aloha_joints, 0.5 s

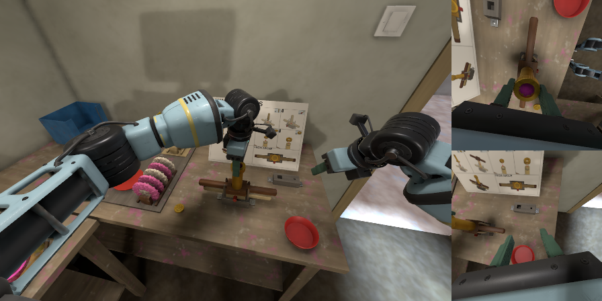R joints 85 43 -51 110 -121 90 34, 567 -203 1023, 48 17 -86, 33 -94 0, 54. L joints 107 10 -79 67 -98 96 -40, 580 46 979, 0 -1 -100, -99 10 0, 48. Torso joints 445. Base. Camera 176 15 1370, 77 14 -63, 18 -98 0
[1.864, 0.182, -1.387, 1.170, -1.718, 1.682, -0.700, 0.44, 1.481, 0.748, -0.884, 1.925, -2.119, 1.563, 0.596, 0.49, 0.445, 0.000, 0.000, 0.000]

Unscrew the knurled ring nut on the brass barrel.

[1.824, 0.180, -1.318, 1.181, -1.775, 1.718, 0.397, 0.31, 1.480, 0.748, -0.884, 1.925, -2.119, 1.563, 0.597, 0.49, 0.445, 0.000, 0.000, 0.000]
